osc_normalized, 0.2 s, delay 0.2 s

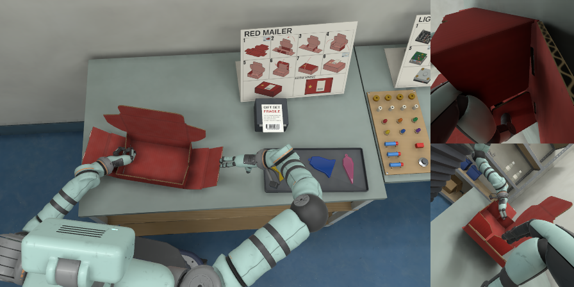R 474 -243 125, -1 30 -95, -3 95 30, 81, tips 13 -10 103, 17 87 105, 3 90 105. L 500 161 45, 88 12 -47, -13 99 1, 0, tips 15 -30 91, 16 -41 91, 5 -38 52. Base. Camera 66 -250 1395, 35 7 -93, 20 -98 1

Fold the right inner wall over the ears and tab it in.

[0.002, 0.118, -0.068, 0.012, 0.000, 0.002, -0.40, 0.000, 0.018, 0.000, 0.000, 0.000, 0.000, 0.000, -0.020, 0.000, 0.000, 0.000, 0.000, 0.000, 0.000, 0.000, 0.99, 0.000, 0.000, 0.000, 0.000, 0.000, 0.000, 0.000, 0.000, 0.000, 0.000, 0.000, 0.000]
